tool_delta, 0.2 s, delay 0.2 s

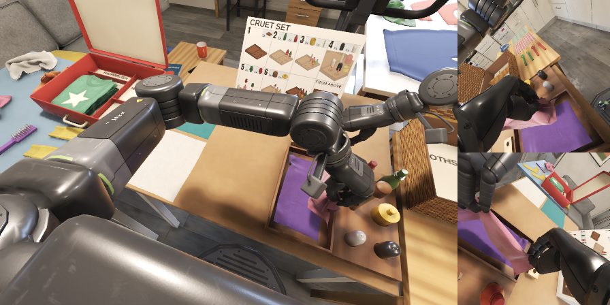R 307 451 320, 2 100 -1, -95 2 31, 0, tips 15 44 122, 20 57 125, 4 54 125, -12 50 121, -28 53 109. L 231 429 160, 2 100 -1, -93 2 37, 0, tips 16 -45 122, 21 -58 125, 4 -54 124, -13 -51 122, -28 -53 110. Base. Head 20 54. Camera 609, -1 83 55, 100 2 0

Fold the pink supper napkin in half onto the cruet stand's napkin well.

R483481491498500496500t501512495i500490496m500495498r500500500l500500500 L481496478498500500500t501489495i499512496m500502499r500500500l500500500 B500500500 E499500
